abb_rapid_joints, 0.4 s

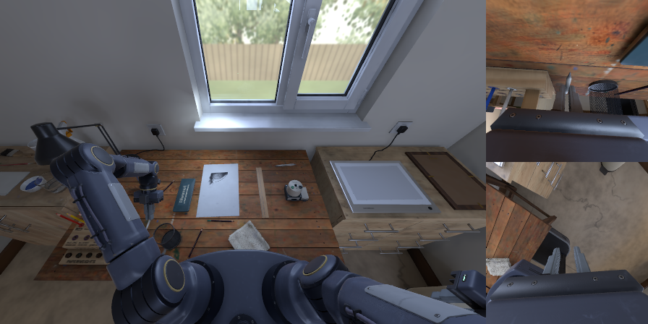R joints 53 -25 -30 119 -16 63 -28, 36 -470 284, 0 0 -100, -76 -64 0, 27. L joints 29 54 -2 82 -35 81 -6, 332 426 54, -70 3 -72, -4 -100 0, 7. Torso joints 521. Base. Head 0 50. Camera 49 1 780, 64 0 -77, 0 -100 0
T_ROB_R: MoveAbsJ [52.9,-25.0,-29.9,119.5,-16.3,63.0,-27.8], vmax, fine, tool0;
T_ROB_R: g_MoveTo 27.0;
T_ROB_L: MoveAbsJ [28.5,53.9,-1.6,82.2,-34.9,80.7,-6.4], vmax, fine, tool0;
T_ROB_L: g_MoveTo 6.6;
Set_torso [520.8];
Set_base [0.0,0.0,0.0];
Set_head [0.0,49.9];

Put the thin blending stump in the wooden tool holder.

T_ROB_L: MoveAbsJ [28.8,31.9,-0.7,101.2,-33.7,75.7,-7.3], vmax, fine, tool0;
T_ROB_L: g_MoveTo 0.0;
